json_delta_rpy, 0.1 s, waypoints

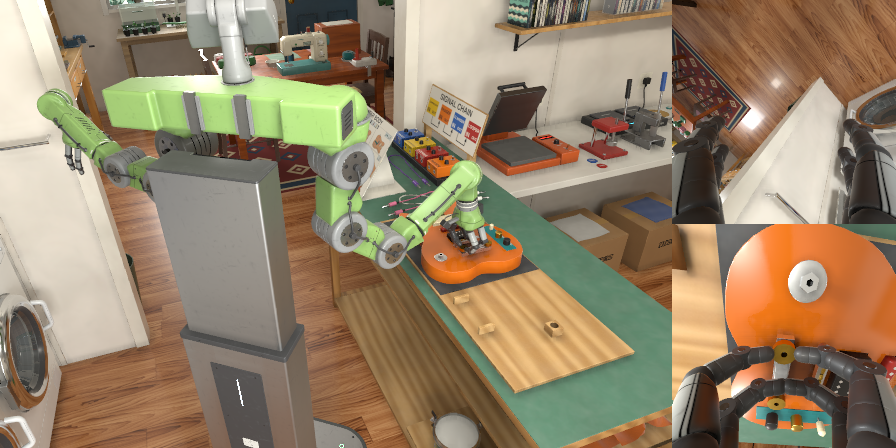R 431 -462 83, 10 -10 -99, 68 73 0, 18, tips 20 -17 131, 18 18 131, -18 6 129, -18 -5 129. L 331 791 305, 49 23 -84, -87 19 -45, 126, tips 18 74 147, 18 -74 147, -18 -74 147, -18 74 147. Base. Camera -885 -552 966, 79 31 -52, 33 -94 -5

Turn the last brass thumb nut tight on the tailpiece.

{"right": {"position": {"x": -9.6, "y": -5.2, "z": -0.9}, "rotation": {"roll": -0.1, "pitch": -0.1, "yaw": -39.6}, "grip": 0.03, "thumb": {"thumb_x": -0.7, "thumb_y": 15.0, "thumb_z": -9.1}, "index": {"index_x": 0.0, "index_y": -22.9, "index_z": -14.1}, "middle": {"middle_x": 0.0, "middle_y": -18.9, "middle_z": -13.0}, "ring": {"ring_x": 0.0, "ring_y": 19.0, "ring_z": -14.0}}, "left": {"position": {"x": 0.7, "y": -0.4, "z": 0.1}}, "base": {"forward": 0.1, "left": 0.0, "turn_left": 0.0}}
